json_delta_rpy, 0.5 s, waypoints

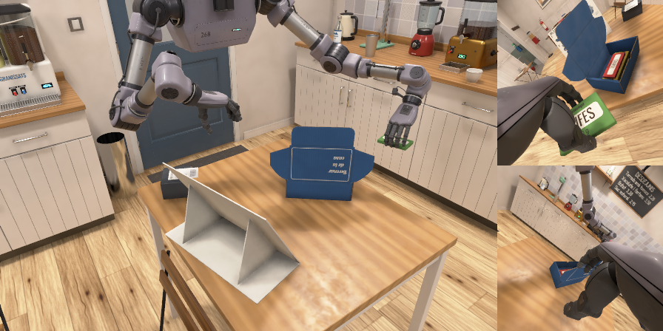R 331 -159 362, -2 26 -97, -6 96 26, 70, tips 15 5 124, 24 89 125, 5 89 125, -15 89 122, -37 88 109. L 501 473 185, 0 0 -100, -25 97 0, 65, tips 16 -6 125, 24 -86 126, 5 -86 125, -14 -86 122, -35 -81 110. Base. Camera 1247 -612 810, -74 44 -51, 53 85 -4

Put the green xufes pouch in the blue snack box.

{"right": {"position": {"x": -0.4, "y": 0.3, "z": -0.2}, "grip": 0.72, "thumb": {"thumb_x": 0.2, "thumb_y": 0.9, "thumb_z": 0.2}, "index": {"index_x": 0.0, "index_y": 0.0, "index_z": -0.1}, "middle": {"middle_x": 0.0, "middle_y": -0.6, "middle_z": -0.1}, "ring": {"ring_x": 0.0, "ring_y": -0.2, "ring_z": 0.0}, "little": {"little_x": 0.3, "little_y": 0.0, "little_z": 0.0}}, "left": {"position": {"x": -77.2, "y": -164.0, "z": -42.6}, "rotation": {"roll": 0.4, "pitch": 0.0, "yaw": 23.8}, "grip": 0.53, "thumb": {"thumb_x": 0.7, "thumb_y": -17.9, "thumb_z": -1.0}, "index": {"index_x": -1.0, "index_y": 10.1, "index_z": -0.2}, "middle": {"middle_x": 0.0, "middle_y": 5.4, "middle_z": 0.0}, "ring": {"ring_x": 0.1, "ring_y": 2.6, "ring_z": -0.1}, "little": {"little_x": -0.2, "little_y": 0.2, "little_z": 0.0}}, "base": {"forward": -0.1, "left": 0.3, "turn_left": 0.0}}
